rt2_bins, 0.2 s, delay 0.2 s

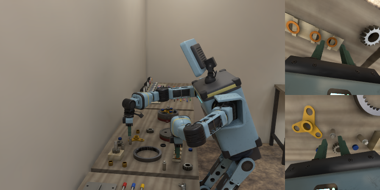R 617 -27 83, 0 -1 -100, -4 100 -1, 32. L 315 201 42, -1 -1 -100, -3 100 -1, 45. Base. Camera 499 1764 831, 2 -97 -26, -100 -1 -1

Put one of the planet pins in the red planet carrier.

0 128 129 125 128 128 128 181 128 128 128 128 128 128 151 128 128 128
